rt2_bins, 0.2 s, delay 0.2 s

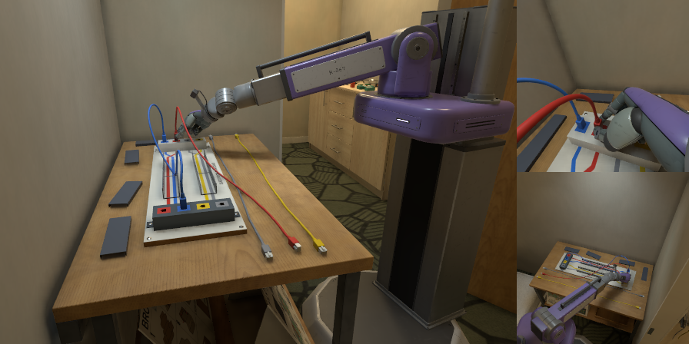R 627 -428 53, 71 -13 -69, -17 -98 1, 0, tips 16 38 121, 16 61 122, 7 32 70, -8 29 64, -17 31 56. Base. Camera 853 762 349, -38 -86 -35, -91 41 0

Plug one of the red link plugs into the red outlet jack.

0 128 128 124 128 128 128 255 128 128 128 128 128 128 128 128 128 128 128 128 128 128 128 128 128 128
